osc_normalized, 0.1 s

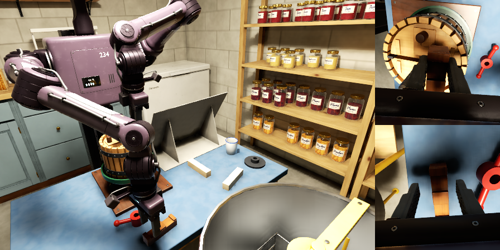R 596 -61 61, 0 0 -100, -99 -12 0, 52. L 369 32 288, -21 0 -98, 98 1 -21, 27. Base. Camera 1048 -224 584, -75 52 -41, 59 81 -5

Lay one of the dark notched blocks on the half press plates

[-0.010, 0.000, -0.031, 0.000, 0.000, 0.000, 0.05, -0.004, -0.003, -0.029, 0.000, 0.000, 0.000, 1.00, 0.000, 0.000, 0.000]
